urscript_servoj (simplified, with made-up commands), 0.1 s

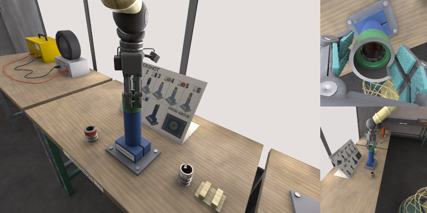R joints 161 34 -10 106 -36 -53 -114, 639 -536 260, -1 0 -100, -91 -42 1, 72. Torso joints 622. Camera 209 -712 520, 83 16 -53, 23 -97 7
servoj([2.8106, 0.5934, -0.1797, 1.8447, -0.6267, -0.9223, -1.9868])
rq_move(91)
set_torso([0.622])

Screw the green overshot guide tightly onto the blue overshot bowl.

servoj([2.8159, 0.6126, -0.1641, 1.8462, -0.6560, -0.9347, -2.0630])
rq_move(141)
